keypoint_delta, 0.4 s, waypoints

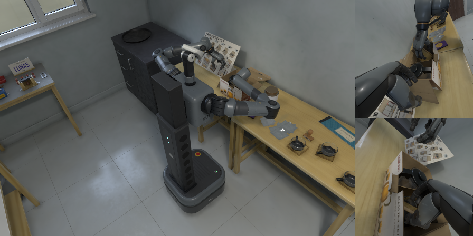R 354 1193 1509, 18 98 -1, -3 2 100, 36, tips 17 21 123, 26 73 124, 6 74 124, -13 41 65. L 196 1101 1673, -1 100 0, -95 -1 30, 36, tips 16 -20 124, 26 -73 125, 6 -73 125, -13 -40 66. Base. Camera 2055, -8 69 72, 99 11 0

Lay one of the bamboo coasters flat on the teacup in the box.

R490498496524499535512493515t500504501i500496500m500495500r500500501 L500500500496500502504500499t500500500i500500500m500500500r500500500 B500500500
